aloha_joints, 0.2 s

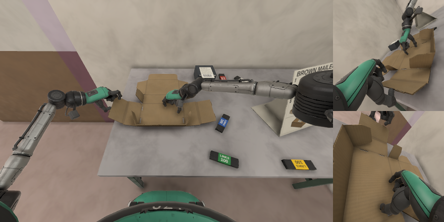R joints 86 28 -109 77 92 -28 -9, 556 -28 796, 0 -1 -100, 57 82 -1, 45, tips 13 7 124, 15 90 123, 6 44 75, -10 40 66, -22 39 60. L joints 17 38 -5 88 92 -59 -60, 533 252 856, 24 -37 -90, -57 69 -44, 32, tips 15 -14 108, 16 -80 109, 6 -44 74, -10 -40 66, -21 -39 60. Torso joints 270. Base. Head 0 46. Camera 119 1 1318, 62 0 -78, 0 -100 0
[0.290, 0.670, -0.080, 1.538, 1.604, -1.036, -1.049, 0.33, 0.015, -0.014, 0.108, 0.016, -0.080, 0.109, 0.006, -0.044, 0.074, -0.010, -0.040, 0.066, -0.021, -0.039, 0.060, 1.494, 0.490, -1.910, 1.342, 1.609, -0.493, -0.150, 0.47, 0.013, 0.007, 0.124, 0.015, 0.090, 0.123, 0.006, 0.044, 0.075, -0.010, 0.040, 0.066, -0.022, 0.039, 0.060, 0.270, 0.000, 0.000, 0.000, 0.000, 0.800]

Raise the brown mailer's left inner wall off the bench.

[0.313, 0.667, -0.100, 1.614, 1.579, -1.027, -0.957, 0.32, 0.017, -0.015, 0.108, 0.015, -0.079, 0.109, 0.006, -0.044, 0.074, -0.010, -0.040, 0.065, -0.021, -0.039, 0.060, 1.468, 0.493, -1.908, 1.329, 1.616, -0.466, -0.176, 0.31, 0.015, 0.012, 0.124, 0.015, 0.089, 0.124, 0.006, 0.044, 0.075, -0.010, 0.040, 0.066, -0.021, 0.039, 0.060, 0.269, 0.000, 0.000, 0.000, 0.000, 0.800]
